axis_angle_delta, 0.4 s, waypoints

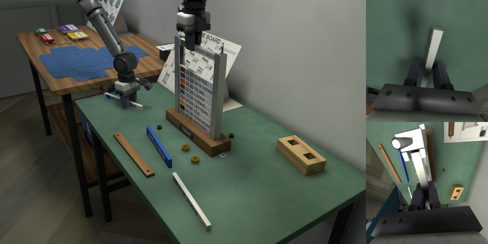R 477 32 1036, 0 0 -100, 100 0 0, 11. L 361 333 734, 0 0 -100, -92 -38 0, 32. Camera -94 -813 1337, 46 73 -50, 85 -53 1

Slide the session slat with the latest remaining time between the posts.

right position: 0.0 0.0 -6.3; rotation: -0.55 -0.40 -0.73 0.6; gripper: 0.0
left position: -0.1 0.1 0.0; rotation: 0.91 -0.40 -0.11 0.2; gripper: 0.0
